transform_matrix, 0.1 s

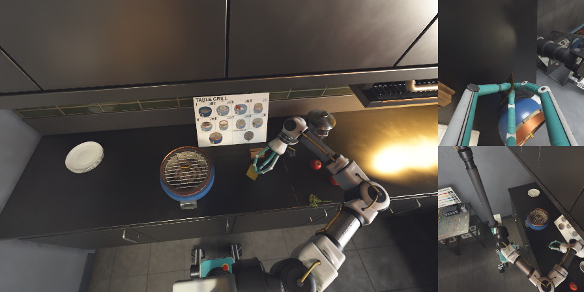R 486 -250 993, -34 54 -77, -47 61 64, 0, tips 0 -6 197, 3 3 198, -3 3 198. Base. Head -6 56. Camera 87 -18 1854, 55 -5 -83, -10 -100 -1
matrix: -0.814 -0.469 -0.341 0.486 -0.579 0.610 0.542 -0.250 -0.046 0.639 -0.768 0.993; gripper: 0.000; thumb: 0.000 -0.006 0.197; index: 0.003 0.003 0.198; middle: -0.003 0.003 0.198
base: 0.000 0.000 0.000
head: -0.100 0.980

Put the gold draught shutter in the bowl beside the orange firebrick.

matrix: -0.901 -0.314 -0.299 0.467 -0.425 0.776 0.466 -0.221 0.086 0.547 -0.833 1.012; gripper: 0.052; thumb: 0.000 0.021 0.184; index: -0.033 -0.019 0.175; middle: 0.033 -0.019 0.175
head: -0.098 0.978
